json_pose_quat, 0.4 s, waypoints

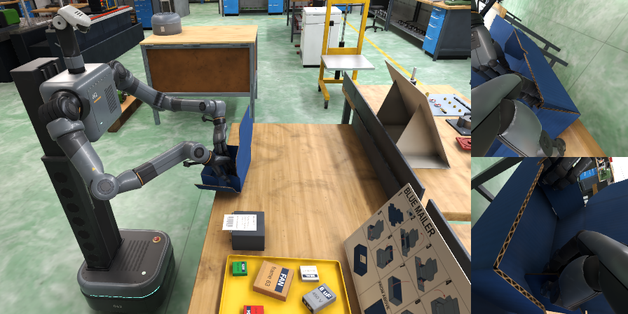R 625 -73 43, 46 -23 -86, 43 90 -1, 0, tips 15 40 122, 24 54 124, 6 52 124, -13 51 120. L 578 162 41, 32 6 -95, 9 99 10, 56, tips 17 -21 123, 28 -95 125, 6 -92 125, -17 -91 121. Base. Camera 764 -1158 843, -8 84 -53, 100 8 -4
{"right": {"position": [0.625, -0.073, 0.043], "rotation": [0.261, 0.213, 0.939, -0.064], "gripper": 0.000, "thumb": [0.015, 0.040, 0.122], "index": [0.024, 0.054, 0.124], "middle": [0.006, 0.052, 0.124], "ring": [-0.013, 0.051, 0.120]}, "left": {"position": [0.578, 0.162, 0.041], "rotation": [0.158, 0.052, 0.985, 0.040], "gripper": 0.056, "thumb": [0.017, -0.021, 0.123], "index": [0.028, -0.095, 0.125], "middle": [0.006, -0.092, 0.125], "ring": [-0.017, -0.091, 0.121]}, "base": [0.000, 0.000, 0.000]}

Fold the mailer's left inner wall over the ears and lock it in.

{"right": {"position": [0.624, -0.074, 0.024], "rotation": [0.247, 0.211, 0.943, -0.069], "thumb": [0.022, 0.072, 0.106], "index": [0.023, 0.036, 0.115], "middle": [0.006, 0.042, 0.119], "ring": [-0.013, 0.048, 0.119]}, "left": {"position": [0.581, 0.163, 0.038], "rotation": [0.156, 0.053, 0.985, 0.041], "gripper": 0.050, "thumb": [0.017, -0.023, 0.123], "index": [0.028, -0.091, 0.125], "middle": [0.006, -0.090, 0.125], "ring": [-0.017, -0.090, 0.121]}}
